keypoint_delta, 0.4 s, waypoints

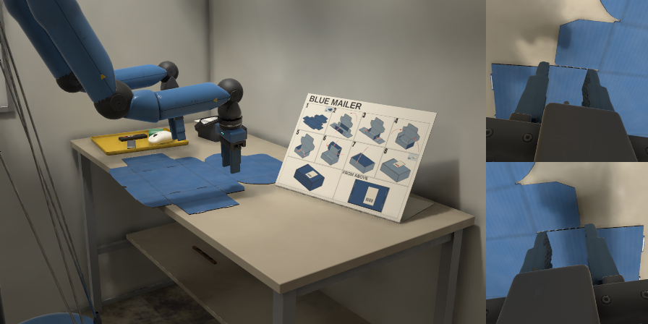R -36 490 1569, 1 99 16, 48 14 -87, 40. L -225 490 1908, 14 99 -8, 48 -14 -87, 40. Base. Camera 574, 0 29 96, 100 0 0

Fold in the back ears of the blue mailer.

R507546506 L510546502497501500497500500 B500500500
